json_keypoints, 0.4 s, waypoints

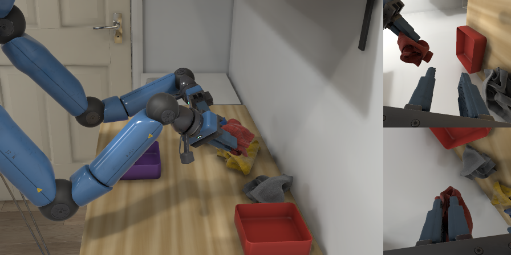R 671 -69 1035, 78 28 -56, -62 47 -63, 11. L 651 145 995, 27 -92 -28, 22 34 -91, 36. Base. Camera 441 -1132 1590, 11 90 -43, 99 -11 3
{"right": {"points": [577.0, -102.5, 1101.6, 680.4, -76.1, 1044.5, 661.1, -61.5, 1024.8]}, "left": {"points": [618.4, 254.9, 1028.6, 657.3, 154.2, 969.1, 644.9, 134.8, 1020.6]}, "base": [0.0, 0.0, 0.000]}

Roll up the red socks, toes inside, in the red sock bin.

{"right": {"points": [590.8, -102.9, 1093.0, 693.7, -84.5, 1032.3, 677.6, -64.1, 1018.3]}, "left": {"points": [610.1, 261.3, 1033.4, 652.8, 170.0, 962.5, 641.8, 144.2, 1011.4]}}
